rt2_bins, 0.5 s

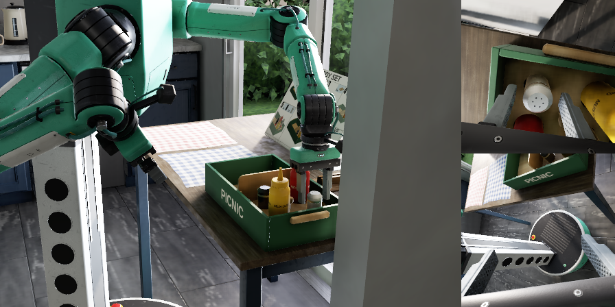R 219 -466 292, 10 74 -66, 62 -57 -54, 110. L 547 -160 92, 3 -7 -100, -87 -49 1, 56. Base. Camera 477 -1405 630, -10 94 -33, 99 11 1

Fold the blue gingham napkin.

0 128 128 128 128 128 128 0 109 142 200 136 130 128 125 128 128 128
